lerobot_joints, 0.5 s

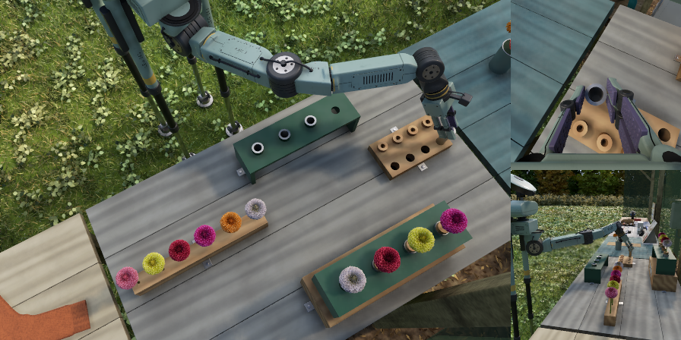R joints -11 98 -88 43 -108 69 40, 943 414 116, 56 17 -81, 29 -96 0, 34. Torso joints 618. Base. Camera 1048 -328 1212, -31 19 -93, 63 78 -5
{"j1.pos": -11.1, "j2.pos": 98.1, "j3.pos": -88.0, "j4.pos": 42.9, "j5.pos": -108.5, "j6.pos": 69.1, "j7.pos": 40.4, "grip.pos": 28, "t1.pos": 618.1, "forward.pos": 0.0, "left.pos": 0.0, "turn_left.pos": 0.0}

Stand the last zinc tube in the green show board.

{"j1.pos": -2.4, "j2.pos": 105.3, "j3.pos": -84.4, "j4.pos": 57.9, "j5.pos": -105.0, "j6.pos": 77.1, "j7.pos": 45.5, "grip.pos": 20, "t1.pos": 618.1, "forward.pos": 0.0, "left.pos": 0.0, "turn_left.pos": 0.0}
